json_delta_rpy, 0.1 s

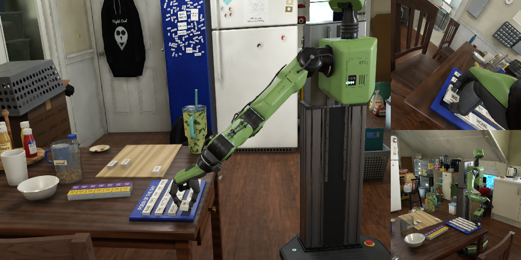R 440 -679 51, -4 -11 -99, -18 -98 11, 21, tips 15 28 124, 24 65 125, 6 64 125, -10 43 56. Base. Camera 1670 -656 653, -96 2 -28, 4 100 -7

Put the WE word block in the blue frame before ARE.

{"arm": {"position": {"x": 0.6, "y": 0.5, "z": -5.1}, "rotation": {"roll": 0.1, "pitch": -0.1, "yaw": 0.6}, "grip": 0.07}}
